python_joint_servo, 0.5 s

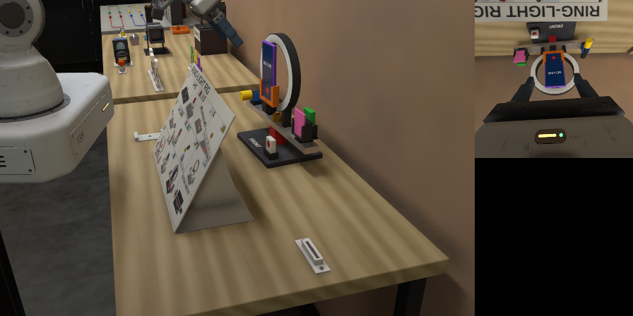R joints -44 12 140 63 -15 -44, 420 277 1009, 56 22 -80, -37 93 0, 80. Torso joints 543. Base. Camera 462 -763 1220, -3 90 -44, 100 2 -2
arm.servo_j([-0.771, 0.211, 2.444, 1.105, -0.266, -0.772])
arm.gripper.move(0.080)
torso.move(0.543)
base.move(0.000, 0.000, 0.000)

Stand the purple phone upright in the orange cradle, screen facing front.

finish()
